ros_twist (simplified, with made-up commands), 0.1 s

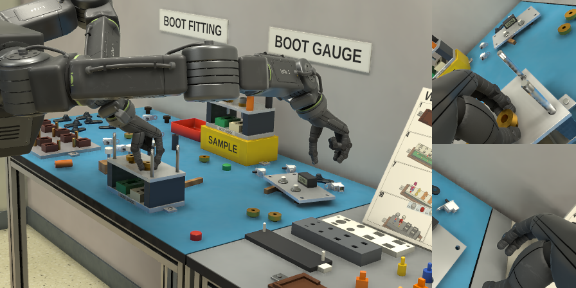R 681 -301 122, 0 0 -100, 98 -19 0, 42, tips 13 12 104, 20 66 106, 5 67 106, -8 34 55, -18 33 50. L 375 -74 88, 3 -3 -100, -100 -3 -3, 16, tips 13 -24 104, 20 -52 106, 5 -54 105, -9 -36 47, -18 -35 43. Base. Camera -338 -1383 549, 54 80 -27, 83 -55 4

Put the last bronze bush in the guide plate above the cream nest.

right_twist: {linear: {x: 0.000, y: 0.000, z: 0.000}, angular: {x: 0.00, y: 0.00, z: 0.00}}
right_gripper: {position: 0.042}
right_thumb: {thumb_x: 0.000, thumb_y: 0.000, thumb_z: 0.000}
right_index: {index_x: 0.000, index_y: 0.000, index_z: 0.000}
right_middle: {middle_x: 0.000, middle_y: 0.000, middle_z: 0.000}
right_ring: {ring_x: 0.000, ring_y: 0.000, ring_z: 0.000}
right_little: {little_x: 0.000, little_y: 0.000, little_z: 0.000}
left_twist: {linear: {x: -0.005, y: 0.001, z: 0.034}, angular: {x: 0.00, y: 0.00, z: 0.00}}
left_gripper: {position: 0.002}
left_thumb: {thumb_x: -0.005, thumb_y: 0.091, thumb_z: 0.025}
left_index: {index_x: 0.010, index_y: -0.055, index_z: 0.015}
left_middle: {middle_x: 0.000, middle_y: -0.045, middle_z: 0.015}
left_ring: {ring_x: 0.000, ring_y: 0.000, ring_z: 0.000}
left_little: {little_x: 0.000, little_y: 0.000, little_z: 0.000}
cmd_vel: {linear: {x: 0.000, y: 0.000}, angular: {z: 0.00}}
